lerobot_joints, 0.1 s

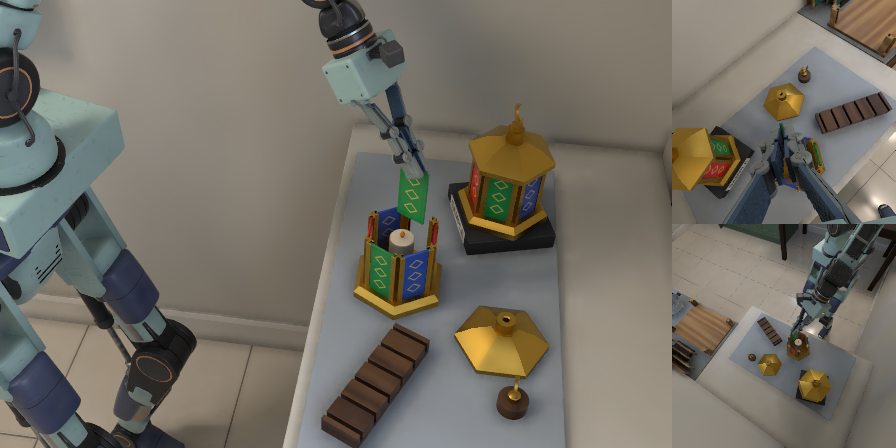R joints -75 34 -55 109 8 23 39, 572 200 280, 56 -14 -82, -25 -97 0, 3. Torso joints 399. Base. Camera 836 -681 1073, -28 65 -71, 92 40 0
{"j1.pos": -74.6, "j2.pos": 34.1, "j3.pos": -55.0, "j4.pos": 109.3, "j5.pos": 7.6, "j6.pos": 22.9, "j7.pos": 39.4, "grip.pos": 2, "t1.pos": 399.5, "forward.pos": 0.0, "left.pos": 0.0, "turn_left.pos": 0.0}

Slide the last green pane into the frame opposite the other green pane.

{"j1.pos": -77.6, "j2.pos": 37.9, "j3.pos": -55.5, "j4.pos": 104.8, "j5.pos": 9.5, "j6.pos": 26.5, "j7.pos": 42.3, "grip.pos": 0, "t1.pos": 399.8, "forward.pos": 0.0, "left.pos": 0.1, "turn_left.pos": 0.0}
